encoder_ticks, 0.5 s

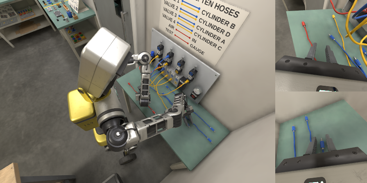R joints 77 1 -127 48 71 -94 -38, 528 -216 50, 7 -79 -61, -100 -9 1, 31. L joints 87 -2 -135 107 79 -100 8, 312 158 69, 22 76 -61, 96 -28 0, 31. Torso joints 467. Base. Camera 110 -379 986, 16 51 -84, 93 -37 -5
2928,2056,598,2599,2850,984,1621,31,3039,2026,514,3262,2951,907,2144,31,467,0,0,2048

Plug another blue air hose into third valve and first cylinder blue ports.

2920,2044,598,2574,2845,992,1609,31,3039,2026,514,3261,2950,909,2146,31,467,0,0,2048
